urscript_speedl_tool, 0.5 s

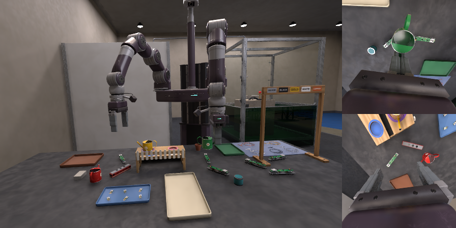R -251 155 764, 1 100 1, -20 1 -98, 94. L 198 220 692, 2 100 -1, 8 1 100, 5. Base. Camera 352, 0 13 99, 100 3 0

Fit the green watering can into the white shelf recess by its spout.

speedl(in_tool([-0.001, 0.000, 0.000, 0.00, 0.00, 0.00]), a=5) # right
rq_move(0) # right
speedl(in_tool([0.233, 0.149, -0.030, 0.01, 0.02, 0.07]), a=5) # left
rq_move(255) # left
set_base([0.000, 0.000, 0.000])
